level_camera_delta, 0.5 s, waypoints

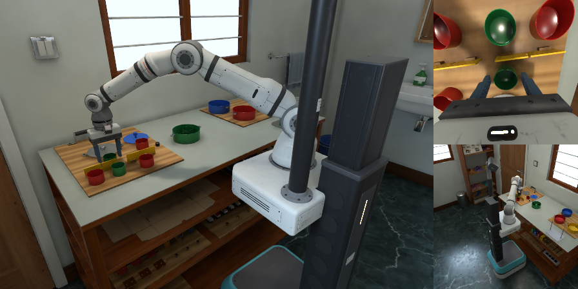R -426 498 935, 0 100 0, -79 0 -61, 68. Base. Camera 541, 0 43 90, 100 1 0

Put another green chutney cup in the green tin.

R500502500500500500473 B500500500
